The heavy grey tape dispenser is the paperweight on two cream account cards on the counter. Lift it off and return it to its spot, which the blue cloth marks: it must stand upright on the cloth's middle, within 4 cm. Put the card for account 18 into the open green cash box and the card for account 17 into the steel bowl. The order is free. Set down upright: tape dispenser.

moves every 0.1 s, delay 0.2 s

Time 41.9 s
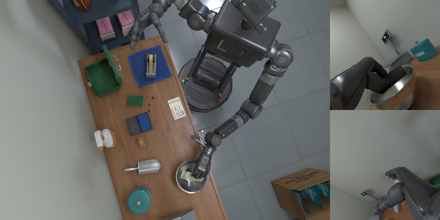C582 R490674335514508401401506486096t515488623i521606624m504606625r487607622l472604602e485713446 L545801204470566431525575561000t515460623i519447625m504449625r488452622l472451609e631803296

Lt500506500i500494500m500493500r500493500l500494500
Lt500512501i500488500m500487500r500487500l500483500
Li501489500m500487500l500485500
Lr500491500l500490500
Lr500493500l500495500
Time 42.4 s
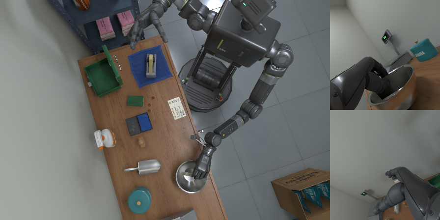C582 R490674335514508401401506486096t515488623i521606624m504606625r487607622l472604602e485713446 L545801204470566431525575561011t515467624i519440625m504441625r488444621l472442610e631803296

Li501499500
L501498501
L502491507
L504481515
L505467520
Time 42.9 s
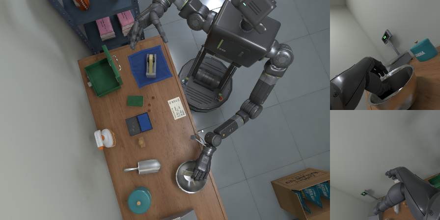C582 R490674335514508401401506486096t515488623i521606624m504606625r487607622l472604602e485713446 L545801204470566431525575561026t515474624i521433625m504432625r488432621l472430610e631803296

L507456522
L515453524
L525458525e521496493
L536469526
L542480525
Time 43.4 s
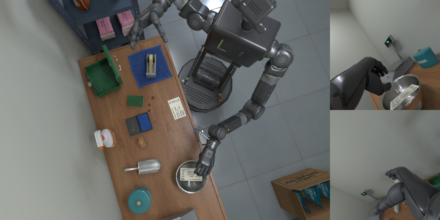C582 R490674335514508401401506486096t515488623i521606624m504606625r487607622l472604602e485713446 L549784214470566431525575561026t515474624i521433625m504432625r488432621l472430610e635803295

L538488520
L527492514
L514496507
hold
hold
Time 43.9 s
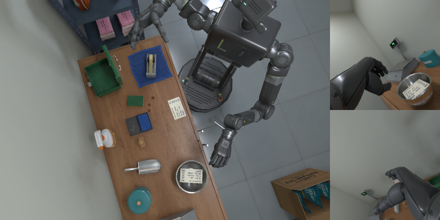C582 R491674336514508401401506486096t515488623i521606624m504606625r487607622l472604602e485713446 L566773226470566431525575561026t515474624i521433625m504432625r488432621l472430610e649804295

hold
hold
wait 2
L502500499
L502500498
hold
